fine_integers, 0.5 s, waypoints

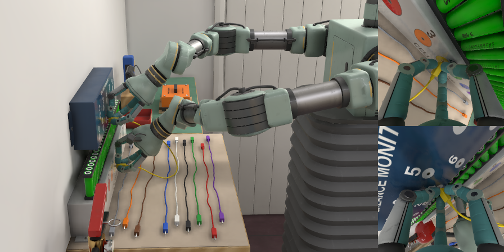R 733 18 200, 74 10 -67, -66 -9 -74, 12, tips 0 -10 143, 14 7 145, -14 7 145. L 719 31 63, 73 -10 -68, 67 -9 73, 10, tips 0 8 141, 14 -8 145, -13 -4 144. Base. Camera 548 1194 635, -2 -93 -37, -100 2 0
73290,1824,20043,-18235,15864,-7105,1186,0,-983,14346,1403,740,14529,-1440,720,14514,71853,3094,6306,18326,15978,6931,951,0,807,14150,1399,-805,14465,-1345,-406,14389,0,0,0

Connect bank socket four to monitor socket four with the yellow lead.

70592,1802,19310,-14006,13828,-10737,2081,0,-1914,14670,1648,969,14653,-1689,952,14620,69233,3101,5767,13882,13939,10825,972,0,830,14153,1304,-709,14465,-1350,-415,14381,-39,-4,0
